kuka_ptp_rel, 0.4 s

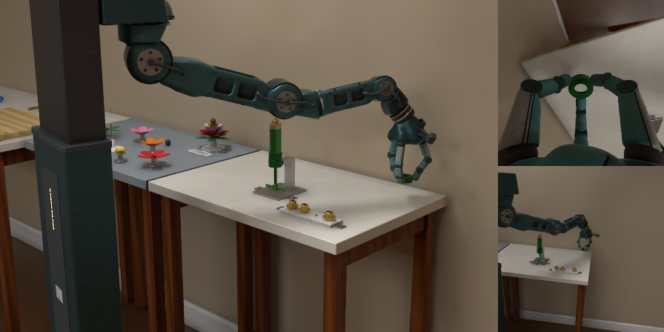R joints 18 65 35 -11 -61 -164, 699 -222 73, 0 0 -100, -84 54 0, 36, tips 0 -26 152, 22 13 153, -23 14 152. Torso joints 571. Base. Camera -654 -1651 663, 50 82 -28, 85 -52 -1

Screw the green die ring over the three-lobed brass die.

PTP_REL {A1 0.00, A2 -0.26, A3 0.28, A4 0.01, A5 -0.02, A6 -0.01}
GRIP(20.5)
SET_torso({t1 36.5})
